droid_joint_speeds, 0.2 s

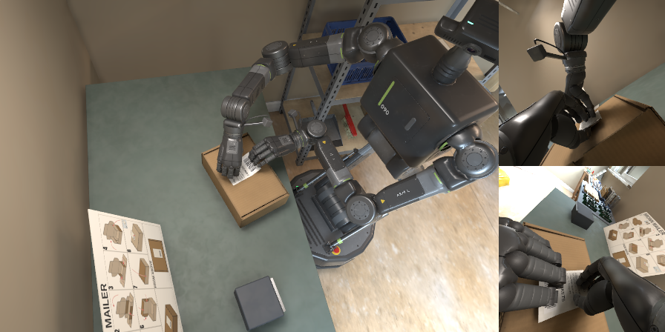R joints 51 38 -50 89 73 -67 -23, 516 -150 900, -1 -1 -100, 51 86 -1, 15, tips 15 32 124, 21 62 126, 4 62 125, -13 62 122, -28 64 109. L joints 41 -5 -89 89 -44 -91 86, 437 -154 912, 73 -2 -68, -68 3 -73, 16, tips 15 -31 125, 21 -62 125, 4 -63 125, -12 -63 121, -28 -65 110. Torso joints 331. Base. Camera 802 310 1960, -28 -37 -88, -89 45 9

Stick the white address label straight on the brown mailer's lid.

[0.00, 0.00, 0.00, 0.00, 0.00, 0.00, 0.00, 0.84, 0.000, 0.000, 0.000, 0.000, 0.000, 0.000, 0.000, 0.000, 0.000, 0.000, 0.000, 0.000, 0.000, 0.000, 0.000, -0.04, -0.01, -0.03, 0.05, -0.04, -0.06, -0.02, 0.83, 0.000, 0.000, 0.000, 0.000, 0.000, 0.000, 0.000, 0.000, 0.000, 0.000, 0.000, 0.000, 0.000, 0.000, 0.000, 0.000, 0.000, 0.000, 0.00]
